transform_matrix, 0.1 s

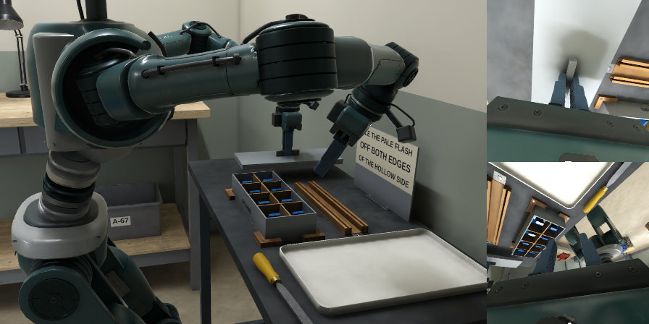R 410 -223 194, -38 31 -87, -65 -76 1, 41. L 529 265 76, 0 -1 -100, -7 -100 1, 9. Base. Camera 42 -955 451, 27 92 -30, 96 -28 1
right matrix: 0.656 -0.654 -0.376 0.410 -0.577 -0.756 0.309 -0.223 -0.487 0.014 -0.874 0.194; gripper: 0.041
left matrix: 0.997 -0.072 0.001 0.529 -0.072 -0.997 -0.012 0.265 0.002 0.012 -1.000 0.076; gripper: 0.009
base: 0.000 0.000 0.000

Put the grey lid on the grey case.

right matrix: 0.656 -0.654 -0.376 0.410 -0.577 -0.756 0.309 -0.223 -0.486 0.014 -0.874 0.194
left matrix: 0.965 -0.263 0.007 0.510 -0.263 -0.965 -0.003 0.233 0.008 0.001 -1.000 0.098; gripper: 0.000
